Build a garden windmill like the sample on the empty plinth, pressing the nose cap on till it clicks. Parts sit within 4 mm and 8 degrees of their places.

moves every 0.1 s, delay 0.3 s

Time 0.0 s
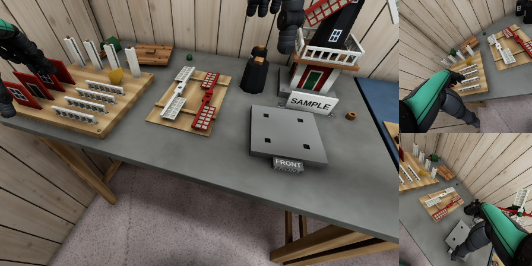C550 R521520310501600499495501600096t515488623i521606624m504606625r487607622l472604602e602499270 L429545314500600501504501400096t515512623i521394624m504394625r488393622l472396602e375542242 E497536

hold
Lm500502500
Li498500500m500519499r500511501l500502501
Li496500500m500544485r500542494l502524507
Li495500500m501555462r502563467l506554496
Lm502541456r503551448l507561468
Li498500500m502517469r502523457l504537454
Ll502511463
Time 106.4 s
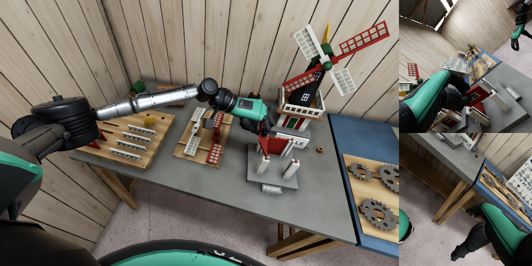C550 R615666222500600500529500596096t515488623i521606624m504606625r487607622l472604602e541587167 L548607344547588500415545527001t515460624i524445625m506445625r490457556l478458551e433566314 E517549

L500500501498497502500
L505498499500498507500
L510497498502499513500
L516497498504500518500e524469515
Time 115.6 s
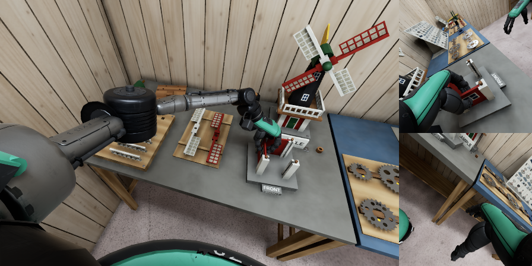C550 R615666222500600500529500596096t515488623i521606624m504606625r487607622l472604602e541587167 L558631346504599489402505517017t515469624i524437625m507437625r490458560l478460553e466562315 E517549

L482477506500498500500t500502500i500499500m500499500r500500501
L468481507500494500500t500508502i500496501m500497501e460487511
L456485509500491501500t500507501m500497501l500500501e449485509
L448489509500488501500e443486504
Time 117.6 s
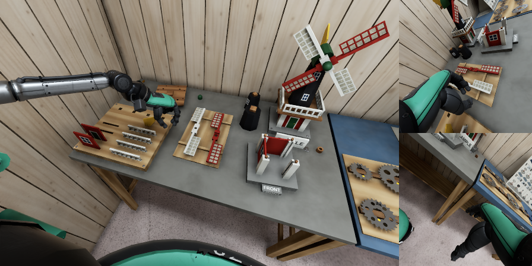C550 R615666222500600500529500596096t515488623i521606624m504606625r487607622l472604602e541587167 L472615361505600496415502448017t515469624i524437625m506437625r490459566l479461560e390542295 E517549

L444503509501486502500
L444504509501486501500
L445505509501486501500
L445505509501485502500
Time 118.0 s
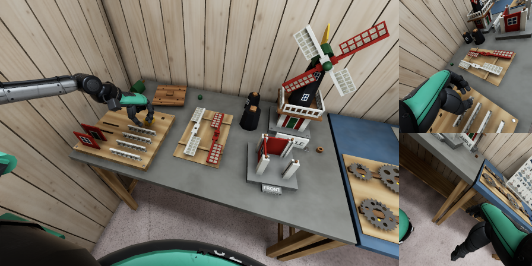C550 R615666222500600500529500596096t515488623i521606624m504606625r487607622l472604602e541587167 L448616365504600497427501431017t515469624i524437625m506437625r490459566l479461560e383539284 E517549

L445506509501485502500
L445507509501486501500
L446509508501486501500
L447511508501487502500
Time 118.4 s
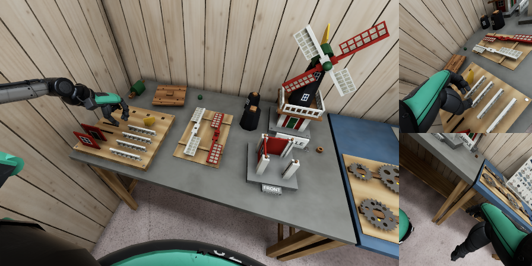C550 R615666222500600500529500596096t515488623i521606624m504606625r487607622l472604602e541587167 L422618369502600500446501416017t515469624i524437625m506437625r490459566l479461560e380537277 E517549

L451514508501489502500
L462517506500493501500
L475520504500496501500
L487521502
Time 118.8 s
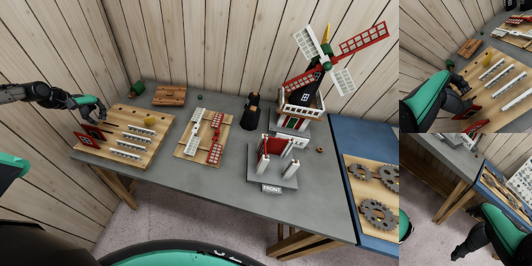C550 R615666222500600500529500596096t515488623i521606624m504606625r487607622l472604602e541587167 L401621372501600501462501408017t515469624i524437625m506437625r490459566l479461560e379536275 E517549

L496519501
L500512500
hold
hold
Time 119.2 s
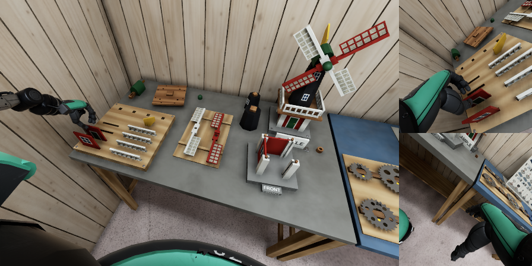C550 R615666222500600500529500596096t515488623i521606624m504606625r487607622l472604602e541587167 L386629374500600501471501404017t515469624i524437625m506437625r490459566l479461560e381539279 E517549

hold
L500504499
L500507499t500498500i500503500m500503500
L500506499t500496500i500505500m500505500
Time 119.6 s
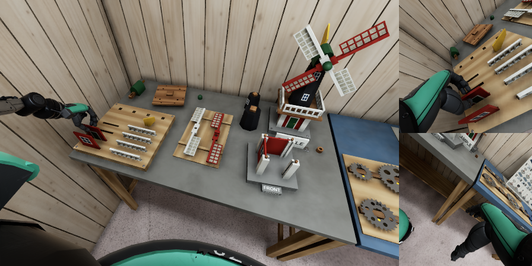C550 R615666222500600500529500596096t515488623i521606624m504606625r487607622l472604602e541587167 L386632374499600501471501404017t515469624i524437625m506437625r490459566l479461560e381540280 E517549

Li500505500m500505500
Lt500496500i500506500m500505500
Lt500497500i500506500m500505500
Lt500497500i500506500m500505500
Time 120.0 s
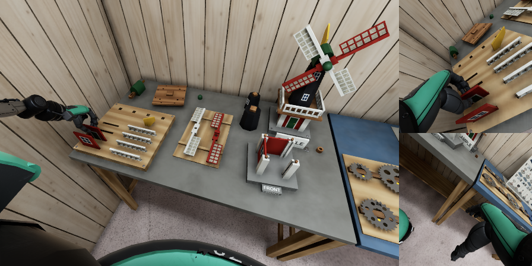C550 R615666222500600500529500596096t515488623i521606624m504606625r487607622l472604602e541587167 L386634374499600501471501404013t515468624i524439626m506440625r490459566l479461560e382541281 E517549

Lt500496501i500505500m500505500
Lt500493498i499504498m500503498r500500499l500500499
Lt501485494i498506496m499505496r500500497l500500498
Lt502478490i497509495m499508494l501500497
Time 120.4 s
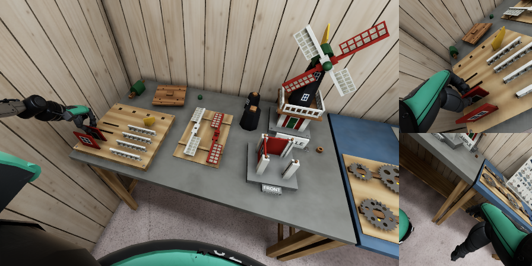C550 R615666222500600500529500596096t515488623i521606624m504606625r487607622l472604602e541587167 L386634374499600501471501404004t515465625i524446626m506446626r490459566l479461560e382541281 E517549

L500498500r500500497l501499497
L500491500i498511496m500510495r500500497
L500483500t503481493l501499498
L501478500m499510496r500500497l500500498
